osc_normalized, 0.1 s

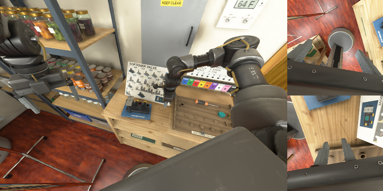R 454 -307 980, 1 0 -100, 87 -49 1, 32. L 436 197 1232, -10 10 -99, 25 -96 -12, 110. Head -20 48. Camera 124 -26 1514, 63 -23 -74, -34 -94 0

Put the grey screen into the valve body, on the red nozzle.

[-0.080, -0.124, -0.028, 0.000, 0.000, 0.000, 0.42, 0.000, 0.000, 0.000, 0.000, 0.000, 0.000, -1.00, 0.000, 0.000]
